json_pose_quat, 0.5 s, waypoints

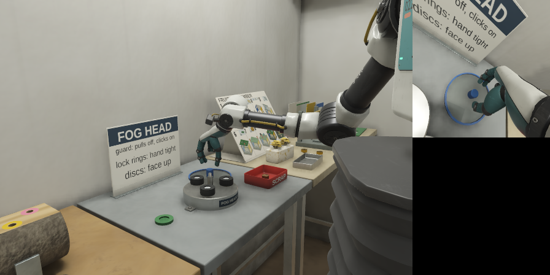R 492 -537 921, 0 0 -100, 88 -48 0, 48, tips 15 15 124, 24 78 125, 6 78 125, -10 40 66, -22 39 60. Camera 228 472 1234, 26 -94 -21, -97 -26 -3
{"arm": {"position": [0.492, -0.537, 0.921], "rotation": [0.001, 0.861, 0.509, 0.000], "gripper": 0.048, "thumb": [0.015, 0.015, 0.124], "index": [0.024, 0.078, 0.125], "middle": [0.006, 0.078, 0.125], "ring": [-0.010, 0.040, 0.066], "little": [-0.022, 0.039, 0.060]}}

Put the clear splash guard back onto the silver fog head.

{"arm": {"position": [0.493, -0.538, 0.882], "rotation": [0.000, 0.861, 0.509, 0.000], "thumb": [0.014, 0.015, 0.124], "ring": [-0.010, 0.040, 0.065], "little": [-0.021, 0.039, 0.059]}}
